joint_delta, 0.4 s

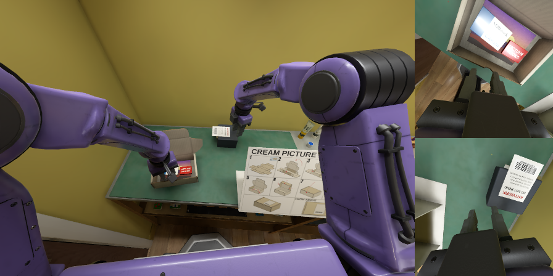R joints 137 -5 4 84 18 -61 -86, 571 -191 1022, 0 0 -100, 95 31 1, 30. L joints 155 -12 16 125 17 -33 42, 392 132 975, 0 0 -100, 36 -93 0, 30. Torso joints 805. Base. Head -5 50. Camera 127 -6 1517, 64 -6 -77, -9 -100 0

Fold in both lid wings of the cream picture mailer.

R500501499501499501498500 L501498502500501499502500 B500500602
